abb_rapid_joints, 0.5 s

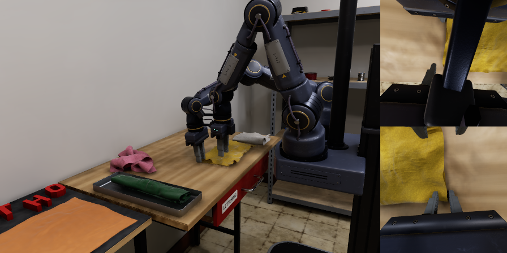R joints -38 82 18 49 -33 76 -120, 445 211 816, -11 -9 -99, -1 100 -9, 23. L joints -3 19 -8 129 -23 33 16, 338 220 864, 1 -9 -100, 1 -100 9, 33. Torso joints 488. Base. Camera -107 1166 1219, 52 -82 -24, -85 -53 -3
T_ROB_R: MoveAbsJ [-37.5,82.4,18.2,48.6,-32.6,76.3,-120.4], vmax, fine, tool0;
T_ROB_R: g_MoveTo 23.0;
T_ROB_L: MoveAbsJ [-3.0,18.6,-7.7,128.9,-23.3,33.3,16.1], vmax, fine, tool0;
T_ROB_L: g_MoveTo 32.6;
Set_torso [488.1];
Set_base [0.0,0.0,0.0];

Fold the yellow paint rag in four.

T_ROB_R: MoveAbsJ [-37.5,82.6,18.2,48.5,-32.6,76.3,-120.4], vmax, fine, tool0;
T_ROB_R: g_MoveTo 17.0;
Set_base [0.0,-0.1,0.0];
